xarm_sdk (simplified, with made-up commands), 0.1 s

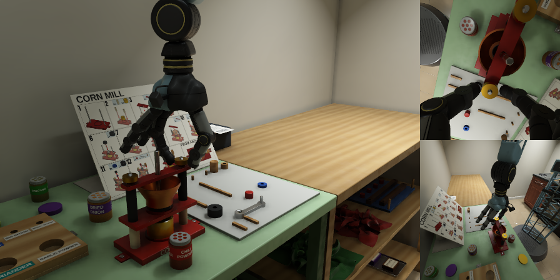R 671 -139 171, 0 0 -100, 100 -7 0, 33, tips 0 -29 176, 30 123 158, 0 27 178, -30 123 158. Camera 320 546 431, 37 -89 -28, -92 -38 -1
arm.set_servo_cartesian([670.8, -139.4, 171.1, -180.0, -0.1, 86.2])
arm.set_gripper_position(185)
arm.move_thumb(0.0, -29.3, 175.6)
arm.move_index(30.3, 123.2, 157.7)
arm.move_middle(0.0, 27.2, 177.8)
arm.move_ring(-30.3, 123.3, 158.1)

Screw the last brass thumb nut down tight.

arm.set_servo_cartesian([670.7, -139.3, 171.0, -180.0, -0.1, 86.3])
arm.set_gripper_position(187)
arm.move_thumb(0.0, -29.4, 175.4)
arm.move_index(30.3, 124.9, 157.0)
arm.move_middle(0.0, 27.0, 177.8)
arm.move_ring(-30.3, 124.0, 157.6)
